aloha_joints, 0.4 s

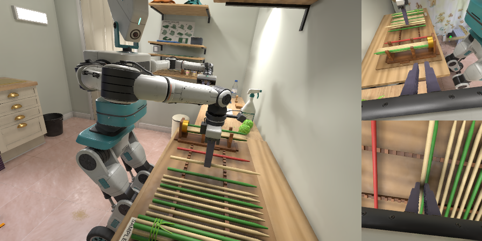R joints 99 44 -105 87 -82 81 -138, 518 -252 84, 0 2 -100, -1 -100 -2, 11. L joints 102 75 -103 87 -32 81 -84, 441 282 217, -2 -82 -58, -100 2 0, 16. Torso joints 309. Base. Camera 495 -810 467, -16 91 -38, 98 20 8
[1.779, 1.306, -1.789, 1.520, -0.566, 1.414, -1.475, 0.13, 1.724, 0.765, -1.830, 1.521, -1.433, 1.412, -2.400, 0.09, 0.309, 0.000, 0.000, 0.000]

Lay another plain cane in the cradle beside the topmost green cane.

[1.781, 1.306, -1.789, 1.520, -0.566, 1.416, -1.473, 0.13, 1.699, 0.631, -1.720, 1.447, -1.332, 1.381, -2.342, 0.06, 0.308, 0.000, 0.000, 0.000]
